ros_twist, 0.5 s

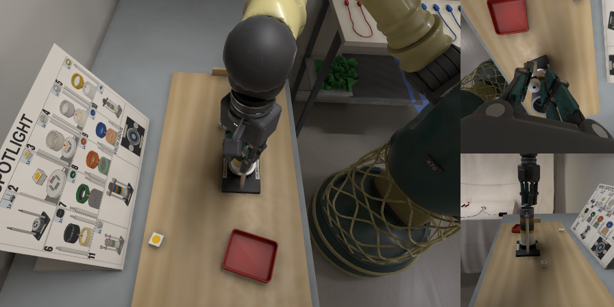R 743 -140 212, 0 0 -100, 44 -90 0, 24. Camera 895 86 655, -25 -46 -85, -91 41 5

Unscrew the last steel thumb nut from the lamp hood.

twist: {linear: {x: -0.035, y: 0.020, z: 0.000}, angular: {x: 0.00, y: -0.02, z: 2.09}}
gripper: {position: 0.017}
